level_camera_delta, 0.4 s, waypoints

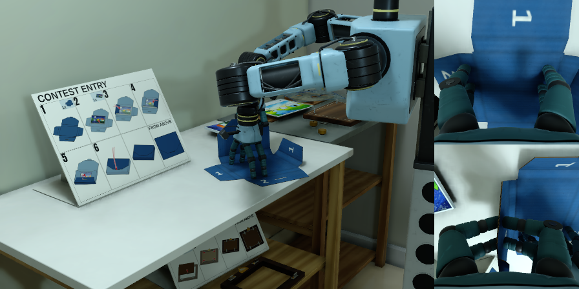R 103 537 1751, 0 100 1, 46 1 -89, 0, tips 19 -12 106, 19 1 105, -19 1 105, -19 -11 107. L 82 601 1617, 0 100 0, -46 0 89, 112, tips 19 66 131, 19 -66 131, -19 -66 131, -19 66 131. Base. Camera 1394, 0 31 95, 100 1 0

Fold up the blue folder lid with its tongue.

R507490487511500506500t500504497i500493494m500493494r500511492 L500508500500500500489t501498501i500508504m500509503r500496501 B500500500
